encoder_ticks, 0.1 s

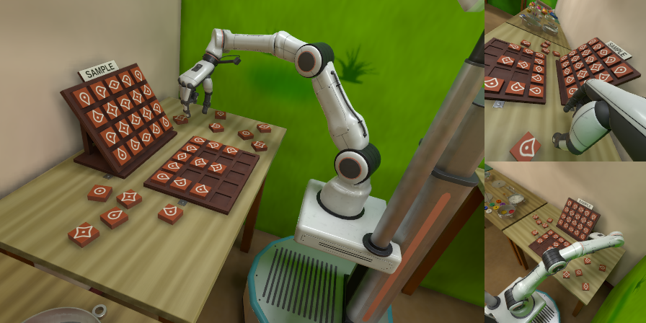R joints 23 37 65 8 100 -120, 683 -112 78, -9 7 -99, 47 88 2, 36, tips 21 27 177, 21 107 178, 9 62 105, -14 58 92, -31 56 84. Torso joints 327. Base. Camera 230 924 602, 19 -82 -55, -94 -31 14
2311,2467,2784,2140,3184,682,36,21,27,177,21,107,178,9,62,105,-14,58,92,-31,56,84,327,0,0,2048

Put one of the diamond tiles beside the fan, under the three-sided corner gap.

2312,2492,2755,2193,3063,770,37,21,26,177,21,107,178,9,62,105,-14,57,94,-30,55,84,326,0,0,2048
